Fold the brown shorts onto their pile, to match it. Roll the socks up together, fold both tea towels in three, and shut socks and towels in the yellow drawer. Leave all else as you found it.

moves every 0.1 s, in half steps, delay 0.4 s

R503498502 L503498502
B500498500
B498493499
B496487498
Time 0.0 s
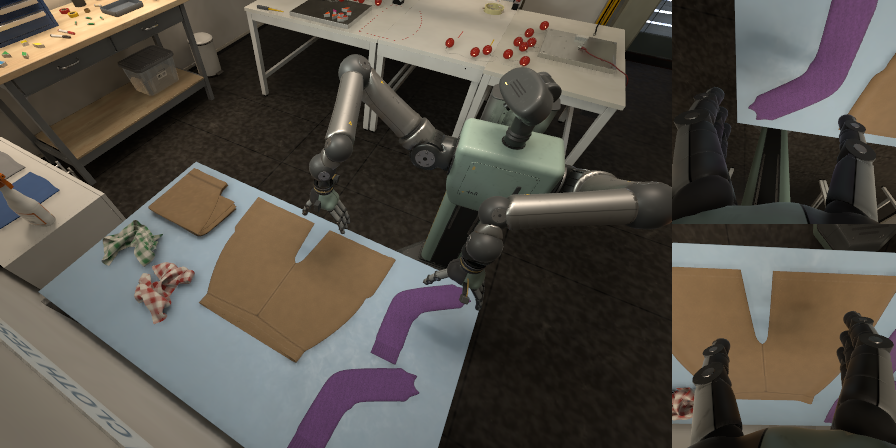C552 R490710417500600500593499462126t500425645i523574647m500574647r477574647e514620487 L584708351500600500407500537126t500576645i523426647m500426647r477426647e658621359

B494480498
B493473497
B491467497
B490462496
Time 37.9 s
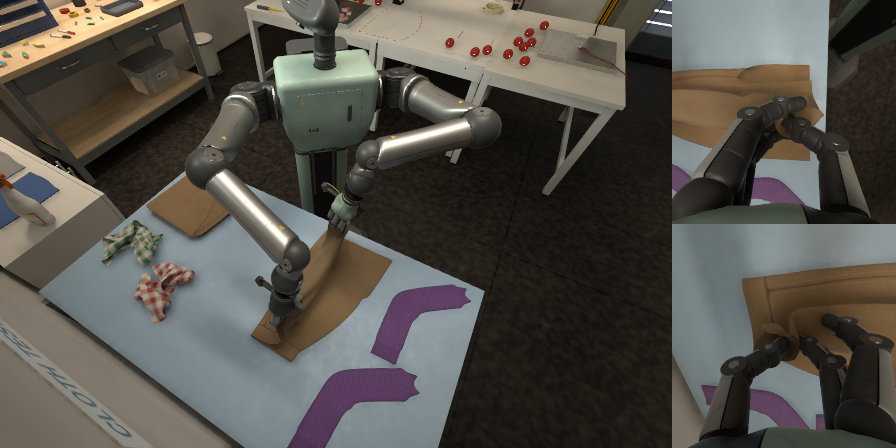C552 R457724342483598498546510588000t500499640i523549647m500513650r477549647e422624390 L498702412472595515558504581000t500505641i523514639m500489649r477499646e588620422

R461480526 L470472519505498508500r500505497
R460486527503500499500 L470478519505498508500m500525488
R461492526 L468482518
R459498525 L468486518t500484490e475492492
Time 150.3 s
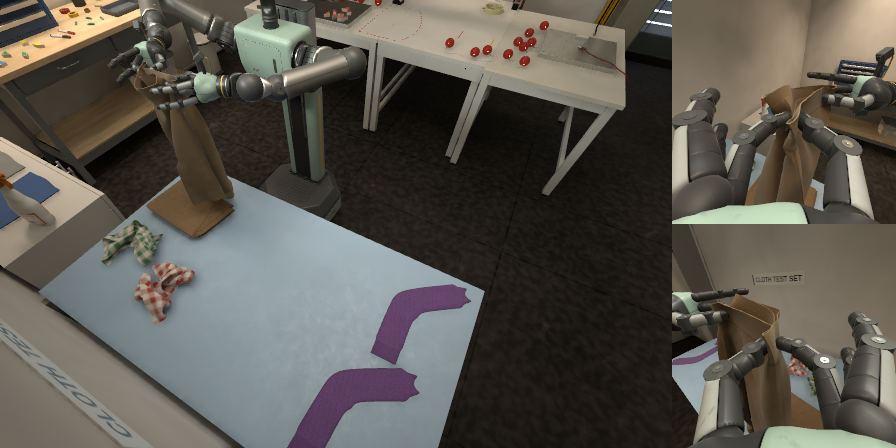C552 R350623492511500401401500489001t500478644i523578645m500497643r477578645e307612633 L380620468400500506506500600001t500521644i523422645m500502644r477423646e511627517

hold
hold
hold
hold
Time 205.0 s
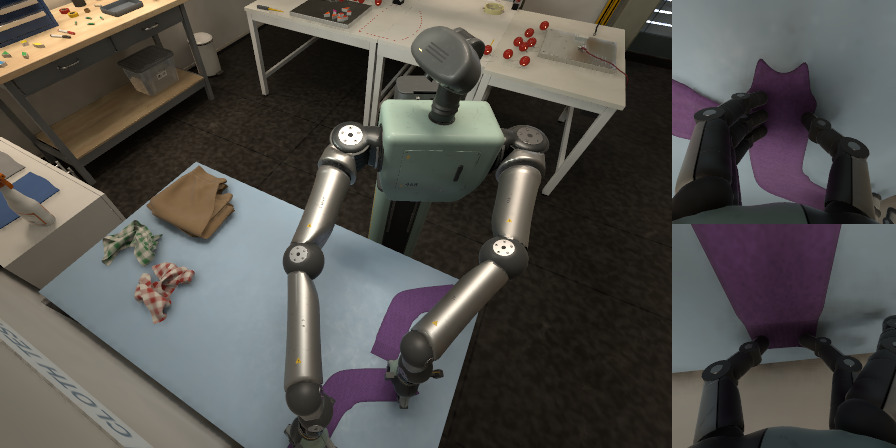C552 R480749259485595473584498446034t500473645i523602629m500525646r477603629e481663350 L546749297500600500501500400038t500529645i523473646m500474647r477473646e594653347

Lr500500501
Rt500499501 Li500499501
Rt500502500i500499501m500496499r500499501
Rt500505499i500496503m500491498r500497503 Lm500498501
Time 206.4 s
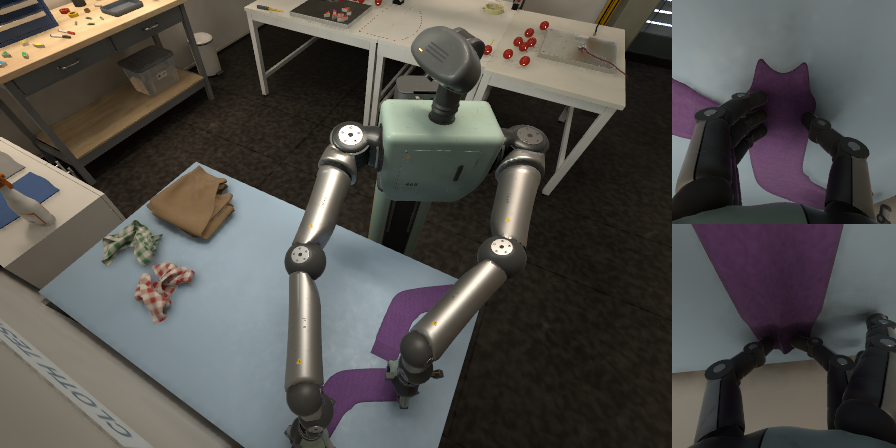C552 R480750259485595473584498446018t500480643i523590638m500516645r477593637e481663350 L546749296500600500501500400039t500529645i523473647m500473647r477473647e594653347

R501502503t500507498i500499501m500489496r500498501 Li500505500m500505500r500505500
R501504503t500510497i500494504m500486495r500494505 Lt500495500i500505500m500505500r500505500
Rm500489496 L503504502t500496500i500505500m500505500r500505500
Rt500507499i500493504m500493498r500493505 Lt500496500i500505500m500505500r500505500
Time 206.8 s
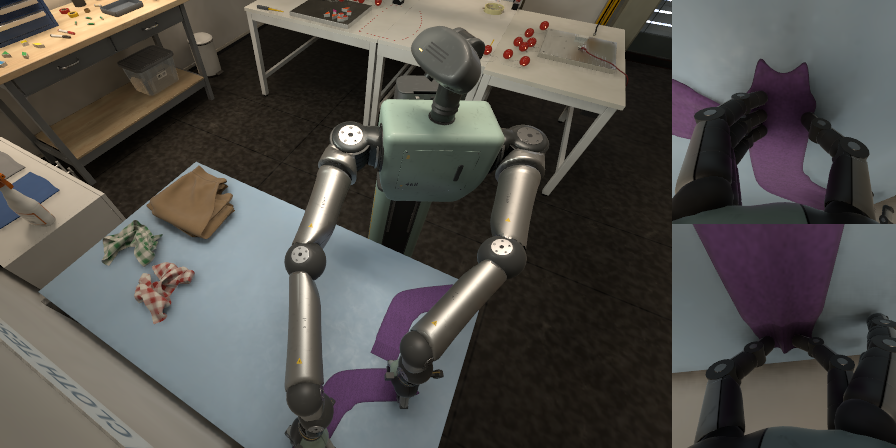C552 R480750259485595473584498446016t500481644i523594635m500515645r477598633e481663350 L546749297500600500501500400036t500528645i523475647m500474647r477475646e594653347

Ri500493504m500494498r500496503 Lt500496500i500505500m500505500
R502502504t500506499i500493504r500497502 Lt500496500i500505500m500504500r500504500
R502504504i500494503m500493497r500497502 Lt500496500i500504500m500504500r500504500
Rt500506498i500494503r500498501 L503506502t500496500i500504500m500504500r500504500
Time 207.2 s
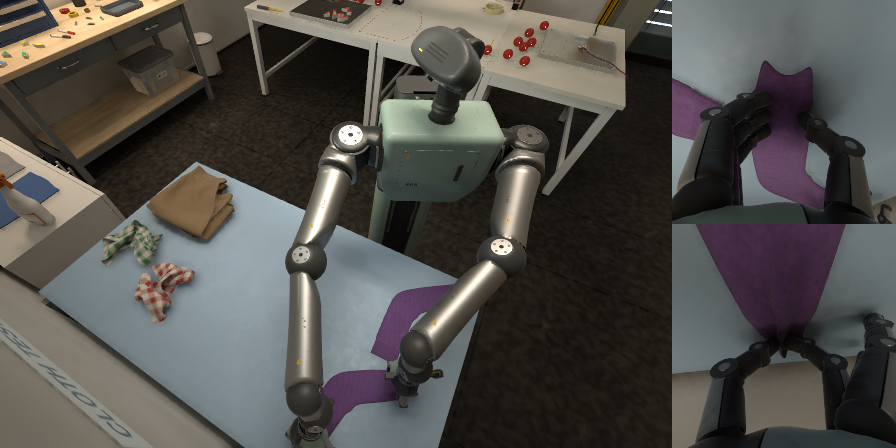C552 R480750259485595473584498446001t500487642i523588639m500506642r477592638e482663349 L546749297500600500501500400027t500524645i523480646m500479646r477479646e594653347

Ri500494503m500492497 Lt500496500i500504500m500504500r500504500
Rr500499501 Lt500496500i500504500m500504500r500504500
Rt500506498r500497502 L504504505t500496501i500504501m500503501r500504501
Lt500496501i500504501m500503501r500504501
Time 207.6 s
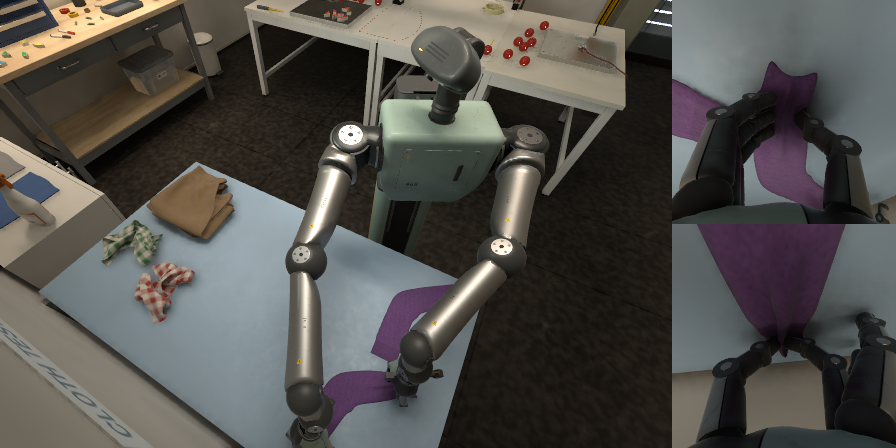C552 R480750259485595473584498446001t500488643i523583642m500507643r477588641e482663349 L546749296500600500501500400017t500519645i523485646m500485646r477485646e593654347

Rr500500499 Lt500496500i500504500m500504500r500504500
Rr500501499 Lt500494500i500505500m500505500r500505500
Rt500507498r500499500 Lt500494500i500505500m500505500r500505500
Rr500496502 Li500505500m500504500r500505500
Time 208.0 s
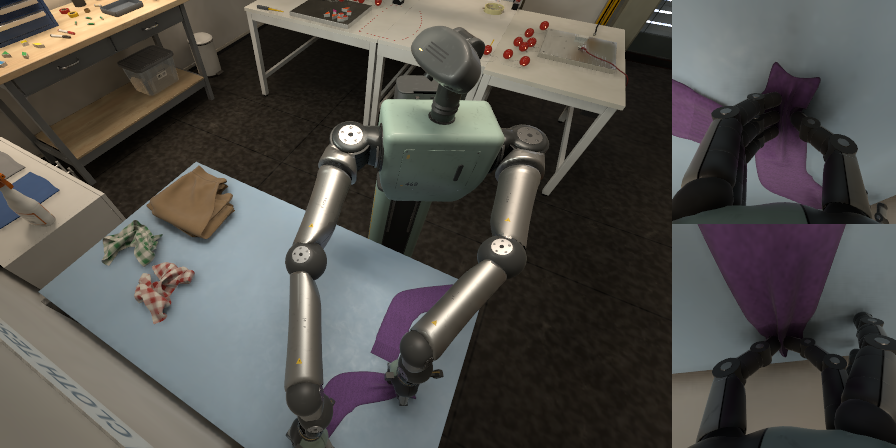C552 R480750259485595473584498446001t500488643i523582643m500506643r477585642e482663349 L546749297500600500501500400009t500515645i523490647m500489647r477489647e594653347

Lt500494500i500505500m500505500r500505500
Rm500491497r500496502 Lt500499499i500505500m500506500r500505500
Rr500496502 Lm500501499r500505500
R502504504 L502504504t500493497i500502499m500504498r500502499
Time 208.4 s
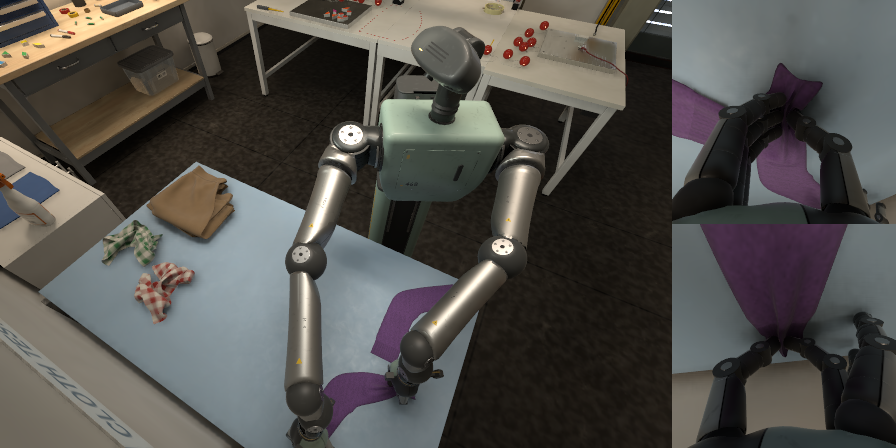C552 R480750259485595473584498446001t500488643i523582643m500507643r477584643e482663349 L546749296500600499501499400002t500512646i523495647m500492647r477494647e594653347

Rt500508497m500490496r500497501 L502504504t500488496i500503498m500505498r500503498
Lt500485494i500504497m500507497r500504497
L504504505m500508497
Rr500499500
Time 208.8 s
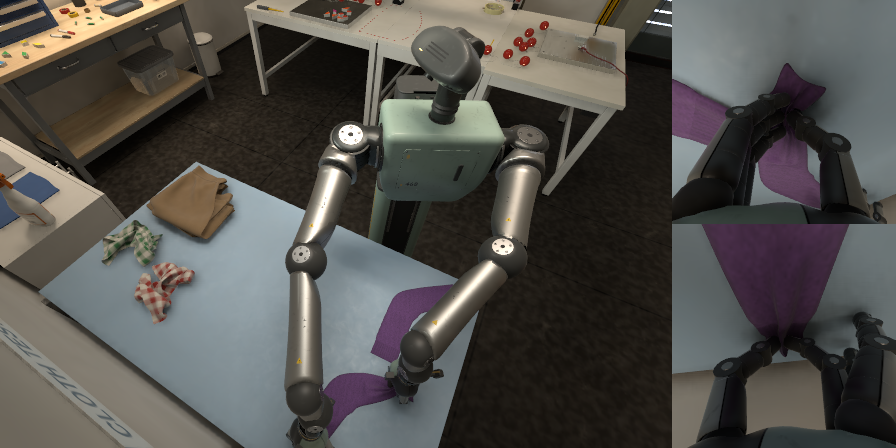C552 R480750259485595473584498446001t500488643i523581643m500506644r477580644e482663349 L546749296500600499501499400002t500512646i523498647m500493647r477498647e594653347

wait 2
L503506507r500501500
hold
R501504505
hold
L503504507
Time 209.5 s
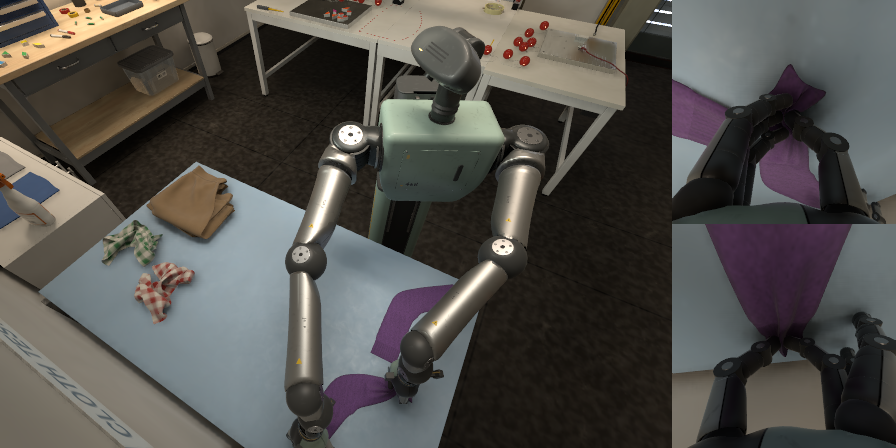C552 R480750258485595473584498446001t500488643i523581643m500506644r477577645e482663349 L546749296500600499501499400000t500510645i523500645m500492647r477501645e594653347

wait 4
L502506504
hold
L503504507
hold
hold
hold
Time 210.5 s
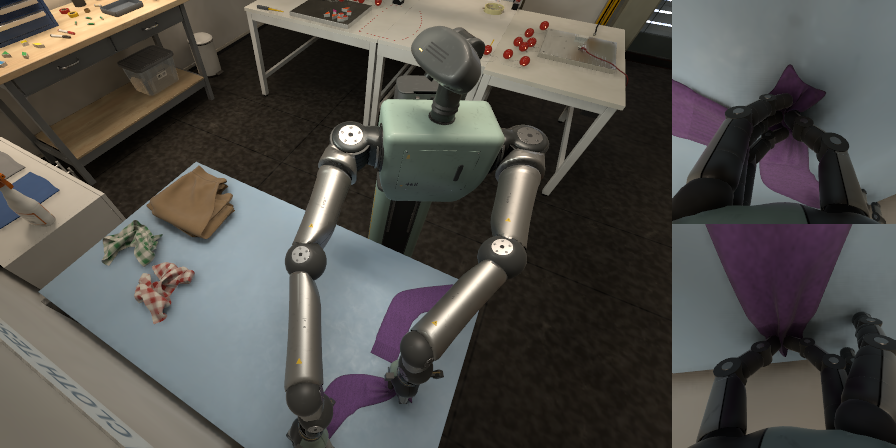C552 R480750258485595473584498446001t500488643i523581643m500506644r477577645e482663350 L546749296500600499501499400000t500509645i523500645m500492647r477501645e594653347

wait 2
R501488505 L503488507
R502470508 L503470507
R504448512t500506498m500492497 L505450508e516464493
R507434516t500503499m500497499 L507436511e518444490
R506428520500502500500t500502500i500502499m500499500r500503499 L510430515500502500500e519438492
